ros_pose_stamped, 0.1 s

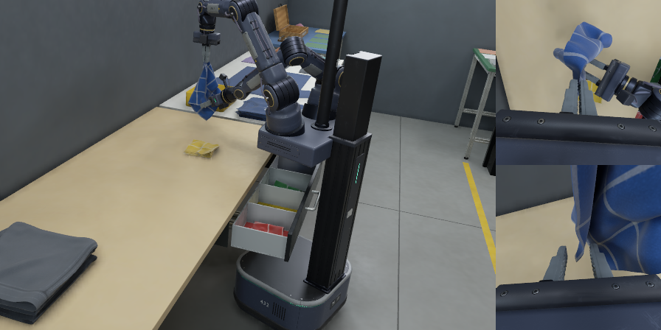R 510 124 949, 86 7 -50, 9 -100 0, 33. L 538 105 1148, 0 0 -100, -94 -35 0, 3. Base. Camera -880 1708 1633, 52 -74 -42, -79 -61 8
right_pose: {position: {x: 0.5101, y: 0.1238, z: 0.9491}, orientation: {x: -0.865, y: -0.038, z: -0.500, w: 0.021}}
right_gripper: {position: 0.0330}
left_pose: {position: {x: 0.5385, y: 0.1047, z: 1.1482}, orientation: {x: -0.821, y: 0.571, z: 0.001, w: 0.001}}
left_gripper: {position: 0.0025}
base: {forward: 0.0000, left: 0.0000, turn_left: 0.000}

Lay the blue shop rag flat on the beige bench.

right_pose: {position: {x: 0.5103, y: 0.1237, z: 0.9492}, orientation: {x: -0.865, y: -0.040, z: -0.499, w: 0.022}}
left_pose: {position: {x: 0.5386, y: 0.1044, z: 1.1483}, orientation: {x: -0.821, y: 0.571, z: 0.001, w: 0.002}}
left_gripper: {position: 0.0046}
